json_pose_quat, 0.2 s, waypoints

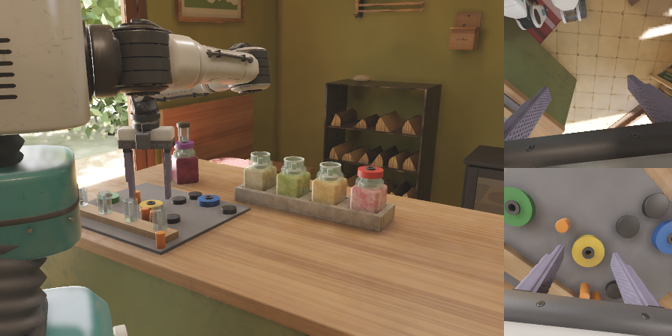R 481 -303 50, 0 0 -100, -37 -93 0, 78. L 316 197 289, 0 0 -100, 0 100 0, 128. Base. Camera -701 -144 439, 91 -33 -27, -34 -94 0
{"right": {"position": [0.481, -0.303, 0.050], "rotation": [0.002, 0.982, -0.190, 0.000], "gripper": 0.078}, "left": {"position": [0.316, 0.197, 0.289], "rotation": [0.001, -0.001, 1.000, 0.000], "gripper": 0.128}, "base": [0.000, 0.000, 0.000]}

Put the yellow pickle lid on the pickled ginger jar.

{"right": {"position": [0.481, -0.304, 0.032], "rotation": [0.001, 0.982, -0.190, 0.000]}}
